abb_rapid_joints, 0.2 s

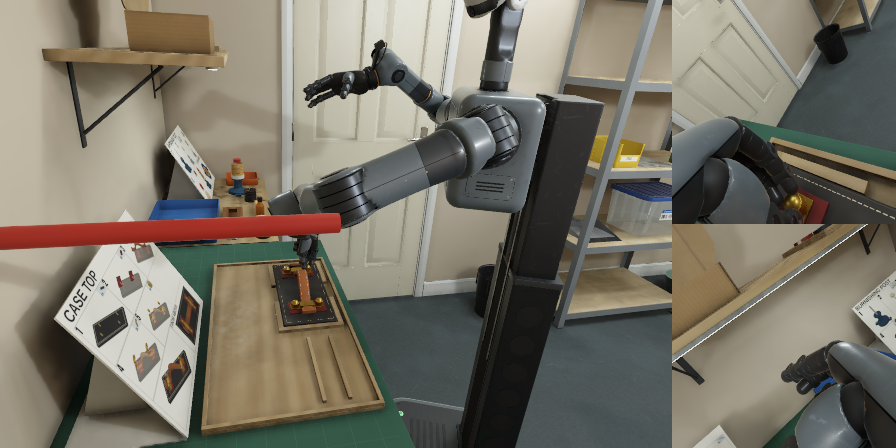R joints 9 81 21 136 -103 53 -75, 460 -118 1330, 35 85 -40, 91 -40 -5, 96, tips 17 -13 122, 29 106 123, 6 107 125, -18 107 121. L joints 59 45 -81 100 94 -45 -45, 473 5 875, -1 3 -100, 18 98 3, 11, tips 16 -34 123, 25 -62 125, 6 -61 125, -13 -42 62. Torso joints 752. Base. Camera 218 1036 1440, 15 -91 -38, -98 -19 5
T_ROB_R: MoveAbsJ [8.9,80.5,20.7,136.4,-103.2,52.5,-74.8], vmax, fine, tool0;
T_ROB_R: g_MoveTo 96.0;
T_ROB_R: Set_thumb [16.8,-12.7,121.9];
T_ROB_R: Set_index [29.1,106.0,123.5];
T_ROB_R: Set_middle [5.6,107.0,124.6];
T_ROB_R: Set_ring [-18.0,106.8,121.1];
T_ROB_L: MoveAbsJ [58.9,44.9,-80.5,100.0,94.3,-44.9,-45.2], vmax, fine, tool0;
T_ROB_L: g_MoveTo 10.8;
T_ROB_L: Set_thumb [16.4,-34.2,122.7];
T_ROB_L: Set_index [24.9,-62.1,124.6];
T_ROB_L: Set_middle [5.6,-60.8,124.9];
T_ROB_L: Set_ring [-13.3,-41.5,61.6];
Set_torso [751.7];
Set_base [0.0,0.0,0.0];

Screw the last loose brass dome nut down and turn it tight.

T_ROB_R: MoveAbsJ [9.2,80.7,20.5,136.3,-103.3,52.5,-74.7], vmax, fine, tool0;
T_ROB_L: MoveAbsJ [53.6,48.6,-81.2,107.7,70.6,-37.0,-13.1], vmax, fine, tool0;
T_ROB_L: g_MoveTo 10.6;
T_ROB_L: Set_thumb [16.5,-34.1,122.7];
T_ROB_L: Set_index [24.6,-60.5,124.4];
T_ROB_L: Set_middle [5.6,-60.7,124.8];
T_ROB_L: Set_ring [-13.2,-41.5,61.5];
Set_base [0.0,0.1,0.0];
